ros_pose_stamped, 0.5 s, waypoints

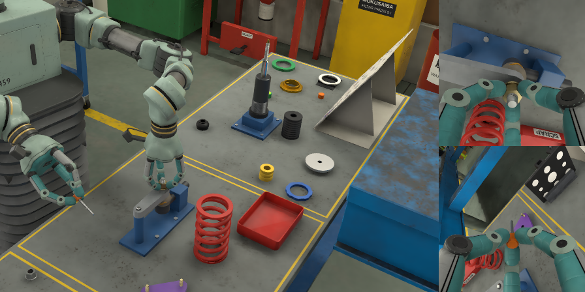R 592 -180 243, 90 8 -44, -40 -26 -88, 8, tips 0 -11 146, 11 6 146, -11 6 146. L 586 73 133, 0 0 -100, -84 54 0, 17, tips 0 17 146, 14 -9 146, -15 -7 146. Base. Camera 1343 -671 995, -51 64 -57, 75 66 7
right_pose: {position: {x: 0.5923, y: -0.1799, z: 0.2433}, orientation: {x: -0.687, y: 0.496, z: -0.400, w: 0.348}}
right_gripper: {position: 0.0081}
right_thumb: {thumb_x: 0.0000, thumb_y: -0.0115, thumb_z: 0.1457}
right_index: {index_x: 0.0107, index_y: 0.0063, index_z: 0.1460}
right_middle: {middle_x: -0.0105, middle_y: 0.0064, middle_z: 0.1460}
left_pose: {position: {x: 0.5857, y: 0.0725, z: 0.1328}, orientation: {x: 0.477, y: -0.879, z: 0.000, w: 0.002}}
left_gripper: {position: 0.0169}
left_thumb: {thumb_x: 0.0000, thumb_y: 0.0166, thumb_z: 0.1463}
left_index: {index_x: 0.0135, index_y: -0.0086, index_z: 0.1463}
left_middle: {middle_x: -0.0150, middle_y: -0.0073, middle_z: 0.1464}
base: {forward: 0.0000, left: 0.0000, turn_left: 0.000}

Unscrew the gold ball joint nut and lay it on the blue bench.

right_pose: {position: {x: 0.5930, y: -0.1800, z: 0.2429}, orientation: {x: -0.687, y: 0.495, z: -0.401, w: 0.350}}
right_gripper: {position: 0.0000}
right_thumb: {thumb_x: 0.0000, thumb_y: -0.0013, thumb_z: 0.1405}
right_index: {index_x: -0.0083, index_y: -0.0006, index_z: 0.1350}
right_middle: {middle_x: 0.0082, middle_y: -0.0020, middle_z: 0.1350}
left_pose: {position: {x: 0.5860, y: 0.0727, z: 0.1328}, orientation: {x: -0.073, y: -0.997, z: -0.002, w: 0.002}}
left_gripper: {position: 0.0304}
left_thumb: {thumb_x: 0.0000, thumb_y: 0.0229, thumb_z: 0.1461}
left_index: {index_x: 0.0198, index_y: -0.0113, index_z: 0.1461}
left_middle: {middle_x: -0.0204, middle_y: -0.0120, middle_z: 0.1460}
base: {forward: 0.0006, left: 0.0000, turn_left: 0.000}
